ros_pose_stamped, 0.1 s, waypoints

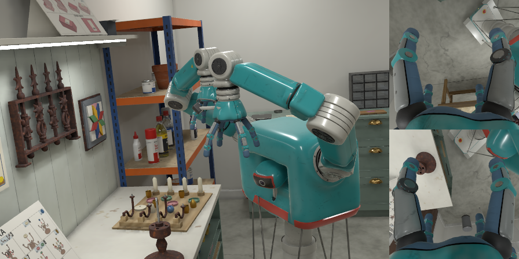R 288 -43 495, 0 0 -100, 0 100 0, 126, tips 0 -73 123, 72 0 123, 0 72 123, -72 0 123. L 384 274 490, 0 0 -100, 0 -100 0, 126, tips 0 73 123, 73 0 123, 0 -73 123, -73 0 123. Base. Camera 891 1271 774, -37 -91 -20, -91 39 -9
right_pose: {position: {x: 0.2881, y: -0.0428, z: 0.4953}, orientation: {x: 0.000, y: 1.000, z: 0.000, w: 0.002}}
right_gripper: {position: 0.1261}
right_thumb: {thumb_x: 0.0000, thumb_y: -0.0726, thumb_z: 0.1232}
right_index: {index_x: 0.0724, index_y: 0.0000, index_z: 0.1233}
right_middle: {middle_x: 0.0000, middle_y: 0.0724, middle_z: 0.1233}
right_ring: {ring_x: -0.0724, ring_y: 0.0000, ring_z: 0.1233}
left_pose: {position: {x: 0.3841, y: 0.2743, z: 0.4896}, orientation: {x: 1.000, y: 0.000, z: 0.000, w: 0.000}}
left_gripper: {position: 0.1261}
left_thumb: {thumb_x: 0.0000, thumb_y: 0.0727, thumb_z: 0.1231}
left_index: {index_x: 0.0728, index_y: 0.0000, index_z: 0.1231}
left_middle: {middle_x: 0.0000, middle_y: -0.0728, middle_z: 0.1231}
left_ring: {ring_x: -0.0728, ring_y: 0.0000, ring_z: 0.1231}
base: {forward: 0.0000, left: 0.0000, turn_left: 0.000}

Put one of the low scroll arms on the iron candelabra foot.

right_pose: {position: {x: 0.2900, y: -0.0461, z: 0.4926}, orientation: {x: 0.000, y: 1.000, z: 0.000, w: 0.000}}
right_thumb: {thumb_x: 0.0000, thumb_y: -0.0700, thumb_z: 0.1232}
right_index: {index_x: 0.0699, index_y: 0.0000, index_z: 0.1233}
right_middle: {middle_x: 0.0000, middle_y: 0.0699, middle_z: 0.1233}
right_ring: {ring_x: -0.0699, ring_y: 0.0000, ring_z: 0.1233}
left_pose: {position: {x: 0.3837, y: 0.2741, z: 0.4898}, orientation: {x: 1.000, y: 0.000, z: 0.000, w: 0.000}}
base: {forward: -0.0001, left: 0.0000, turn_left: 0.000}
